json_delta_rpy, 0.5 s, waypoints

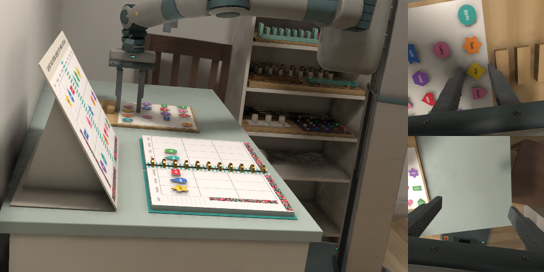R 625 -17 231, 0 0 -100, 0 -100 0, 128. L 672 317 25, 0 0 -100, 98 22 0, 46. Base. Camera 300 2033 478, 8 -96 -28, -99 -12 11

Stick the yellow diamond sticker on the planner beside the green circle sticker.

{"right": {"position": {"x": -0.3, "y": 0.1, "z": 0.4}, "rotation": {"roll": 0.1, "pitch": -0.1, "yaw": 0.0}}, "left": {"position": {"x": 0.1, "y": 0.7, "z": -2.1}, "rotation": {"roll": 0.0, "pitch": -0.1, "yaw": 0.0}, "grip": 0.25}}
